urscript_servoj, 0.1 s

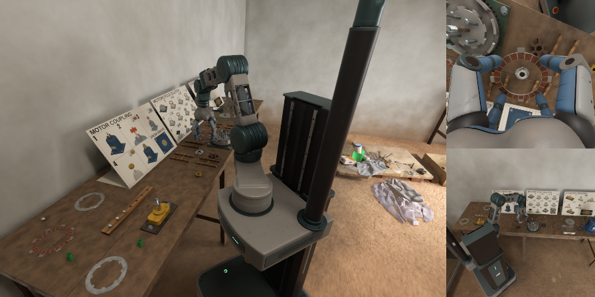R joints 116 -30 20 101 0 60 -103, 15 -536 118, 0 0 -100, 95 31 0, 100, tips 0 -59 158, 60 0 157, 0 60 158, -59 0 158. Torso joints 566. Base. Camera 400 464 617, -39 -78 -49, -89 45 -1
servoj([2.0303, -0.5283, 0.3423, 1.7552, -0.0085, 1.0434, -1.8056])
rq_move(96)
set_thumb([0.000, -0.059, 0.158])
set_index([0.060, 0.000, 0.157])
set_middle([0.000, 0.060, 0.158])
set_ring([-0.059, 0.000, 0.158])
set_torso([0.566])
set_base([0.000, 0.000, 0.0000])

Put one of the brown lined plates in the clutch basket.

servoj([2.0490, -0.4312, 0.4211, 1.6198, 0.0010, 1.1010, -1.8066])
rq_move(120)
set_thumb([0.000, -0.044, 0.156])
set_index([0.038, 0.000, 0.154])
set_middle([0.000, 0.038, 0.154])
set_ring([-0.037, 0.000, 0.154])
set_base([0.000, 0.000, -0.0004])
